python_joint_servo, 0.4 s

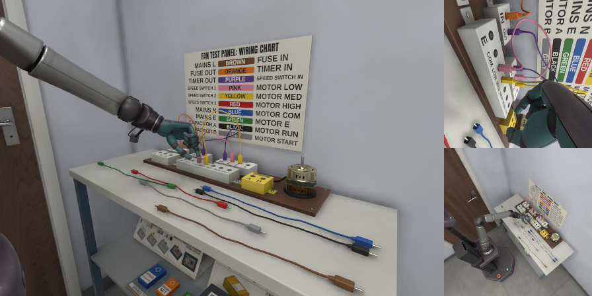R joints -39 25 -34 101 -63 37 41, 594 -55 102, 2 -75 -66, 100 0 3, 13, tips 15 27 124, 15 67 125, 6 44 74, -10 40 66, -21 39 59. Torso joints 536. Base. Camera 107 -543 302, 77 59 -25, 60 -80 0
arm.servo_j([-0.682, 0.437, -0.596, 1.761, -1.097, 0.641, 0.718])
arm.gripper.move(0.013)
arm.move_thumb(0.015, 0.027, 0.124)
arm.move_index(0.015, 0.067, 0.125)
arm.move_middle(0.006, 0.044, 0.074)
arm.move_ring(-0.010, 0.040, 0.066)
arm.move_little(-0.021, 0.039, 0.059)
torso.move(0.536)
base.move(0.000, 0.000, 0.000)

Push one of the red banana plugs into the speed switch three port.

arm.servo_j([-0.612, 0.393, -0.777, 1.961, -1.412, 0.406, 0.902])
arm.move_index(0.015, 0.066, 0.125)
arm.move_little(-0.021, 0.039, 0.058)
